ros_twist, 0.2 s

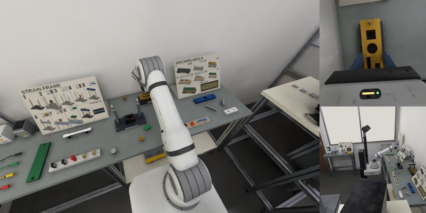R 720 -70 56, -1 -41 -91, -100 2 0, 56. Base. Camera -2 124 734, 63 -22 -75, -33 -94 0

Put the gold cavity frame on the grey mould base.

twist: {linear: {x: 0.001, y: -0.001, z: -0.052}, angular: {x: 0.00, y: 0.00, z: 0.00}}
gripper: {position: 0.046}
cmd_vel: {linear: {x: 0.000, y: 0.000}, angular: {z: 0.00}}
